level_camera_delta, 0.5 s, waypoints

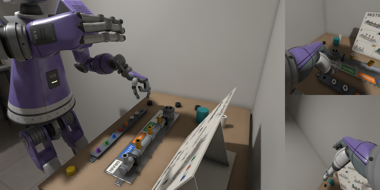R -101 40 425, 51 24 83, 85 -30 -43, 96, tips 15 -12 123, 21 106 124, 4 106 125, -13 107 122. L -14 383 824, 12 82 -56, -98 0 -20, 20, tips 15 -23 124, 15 -72 126, 6 -44 74, -10 -40 66. Base. Camera 1356, -2 42 91, 100 4 0

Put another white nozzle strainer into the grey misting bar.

R500500500500500500500 L458548541500517500500t500501500i500500500m500500500r500500500 B500500500
